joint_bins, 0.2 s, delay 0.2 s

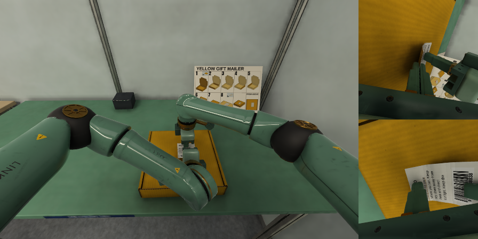R joints 89 8 -86 67 106 -103 -2, 584 -29 77, 10 0 -100, -99 -4 -10, 0. L joints 99 0 -116 108 68 -113 -110, 502 -32 97, 82 3 -57, 57 2 82, 0. Torso joints 279. Base. Head 0 38. Camera 177 0 527, 79 0 -61, 0 -100 0

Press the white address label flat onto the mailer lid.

128 128 128 128 128 128 128 0 128 128 128 128 128 128 128 29 128 128 128 128 128 128
